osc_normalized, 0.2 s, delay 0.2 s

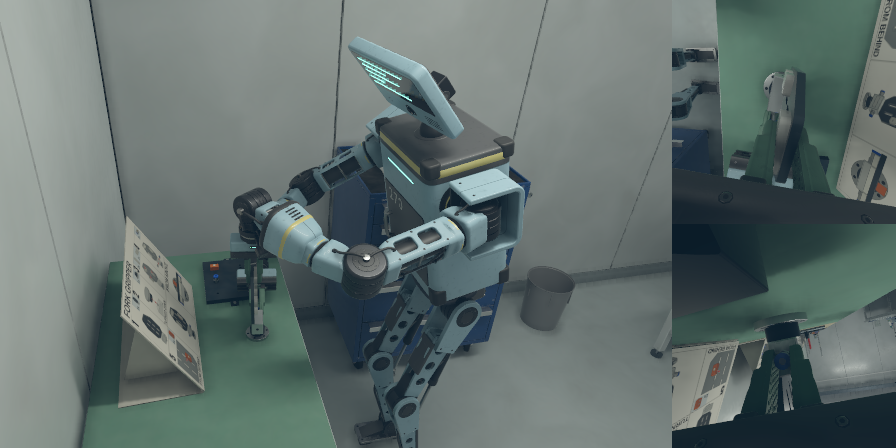R 530 56 44, 17 91 -38, -98 18 0, 13. L 544 100 190, 1 1 -100, 98 -18 1, 16. Camera 734 1199 1008, -30 -81 -51, -95 31 6

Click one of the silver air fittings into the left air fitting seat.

[0.000, 0.000, 0.000, 0.000, 0.000, 0.000, 0.55, 0.000, 0.000, 0.000, 0.000, 0.000, 0.000, 1.00]
